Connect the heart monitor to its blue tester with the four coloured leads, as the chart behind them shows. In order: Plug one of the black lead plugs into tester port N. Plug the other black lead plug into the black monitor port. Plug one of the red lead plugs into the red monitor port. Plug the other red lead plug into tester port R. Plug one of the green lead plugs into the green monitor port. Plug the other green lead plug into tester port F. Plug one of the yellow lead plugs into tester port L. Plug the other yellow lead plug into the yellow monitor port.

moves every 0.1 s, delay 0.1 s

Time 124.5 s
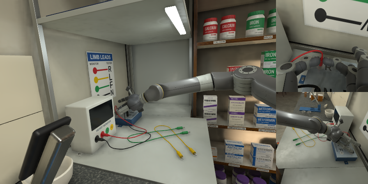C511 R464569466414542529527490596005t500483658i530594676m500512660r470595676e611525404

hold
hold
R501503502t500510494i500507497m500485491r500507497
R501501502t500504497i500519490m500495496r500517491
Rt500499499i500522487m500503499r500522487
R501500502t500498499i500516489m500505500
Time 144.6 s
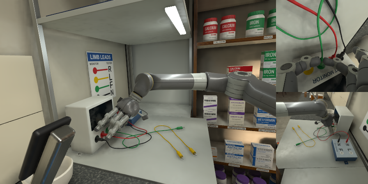C511 R465576411439576477478456413005t500484658i530595676m500512660r470595676e603530404

R498499498t500498500m500502500
R501500497501501500500t500497500m500503500
R504501496502503499500t500497500
R507501496502504498500i500502499m500502500r500502499
R507502497501503498500
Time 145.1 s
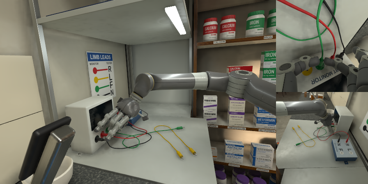C511 R466576409439577480476458412011t500481658i530595676m500515660r470595676e605528404

R504501498501502499500t500501500i500511495m500501500r500511494
Ri500515492r500517491
R501500499i500520488r500517490
Ri500518488r500516489
Rt500505500i500515489m500495500r500514489
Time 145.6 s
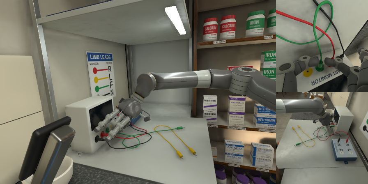C511 R468577408440578483473460413012t500481658i530610668m500516660r470611668e607526404

R500501499
R499503499t500505500m500495500
Rt500504500m500495500r500502498
Rt500499500m500495500
Rt500506496i500498501m500489494r500498501
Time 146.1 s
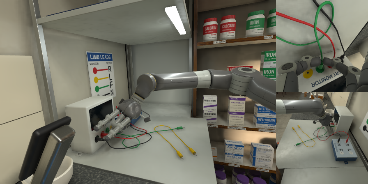C511 R468578408440578483473460413002t500486658i530625657m500511661r470624657e607526404

Rt500513492i500495504m500480486r500496503
R499499501t500518488i500492506m500473480r500493505
R499498502i500492506r500494505
R496498503t500517489i500492506m500473480r500496503
R493498503t500518488i500492505m500472479r500498502
